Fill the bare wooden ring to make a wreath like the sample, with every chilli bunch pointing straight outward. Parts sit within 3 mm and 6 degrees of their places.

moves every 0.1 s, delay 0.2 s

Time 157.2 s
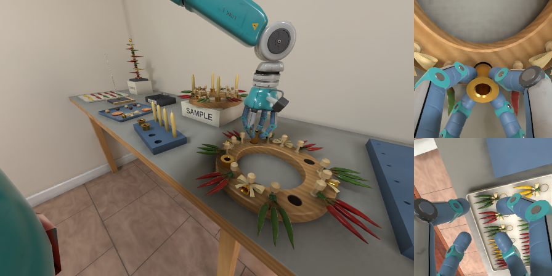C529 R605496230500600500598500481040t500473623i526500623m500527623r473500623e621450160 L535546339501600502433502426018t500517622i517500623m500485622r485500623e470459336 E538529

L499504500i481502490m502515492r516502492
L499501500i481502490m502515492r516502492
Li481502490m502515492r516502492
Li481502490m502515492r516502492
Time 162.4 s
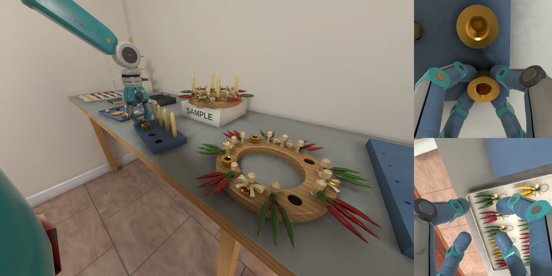C529 R605496230500600500598500481040t500473623i526500623m500527623r473500623e621450160 L437549373500600500478500402022t500518624i518500624m500483623r483500624e399453328 E538529

Lt500493497i489500495m500507496r509500495
L500495499t500488495i483500491m500513493r516500492
L499477500t500486493i479500489m500518490r520500489
L500458499t500491496i486500493m500512494r514500493
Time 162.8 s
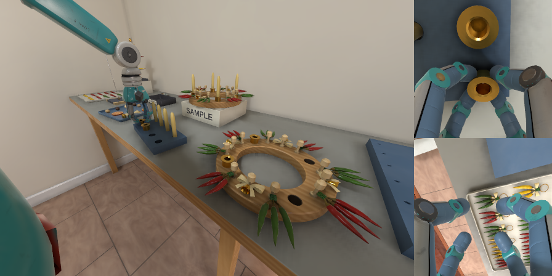C529 R605496230500600500598500481040t500473623i526500623m500527623r473500623e621450160 L437548373500600500478500402019t500517623i517500623m500484623r484500623e399453328 E538529

L506452496
L514456493500501500500i485500493m500513494r515500493
L528465487500504500500t500490495i483500491m500514492r517500491
L541472480500505500500t500489494i481500490m500516491r518500490
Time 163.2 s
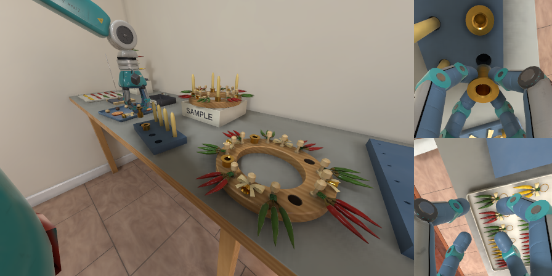C529 R605496230500600500598500481040t500473623i526500623m500527623r473500623e622450160 L439532372500600500478500402019t500517623i516500623m500484623r484500623e394449323 E538529

L547472477500505500500t500488494m500517491r519500490e516489508
L547472478500506500500e521487510
L549481477500506500500
L552494476500506500500t500490496i483500492m500514493r516500492
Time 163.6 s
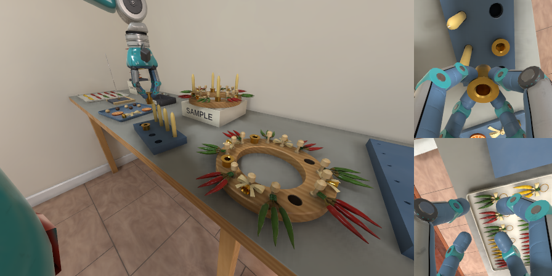C529 R606496230500600500598500481040t500473623i526500623m500527623r473500623e621450160 L459518363500600501470501405018t500516623i516500623m500485622r485500623e400445326 E538529

L553505475500507500500t500492496i486500493m500511494r514500493
L553511475500507500500
L553512475500506500500m500511495e548499516
L553513475500506500500e551499513
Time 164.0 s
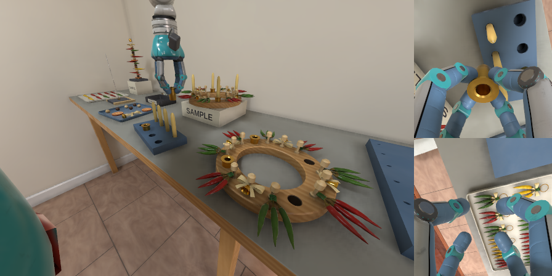C529 R605497230500600500598500481040t500473623i526500623m500527623r473500623e621450160 L479519353500600501462501408019t500517623i516500623m500484622r485500623e416443333 E538529

L552513475500506499500e552500509
L552513475500506499500
L553512476501507500500
L553512475501507500500
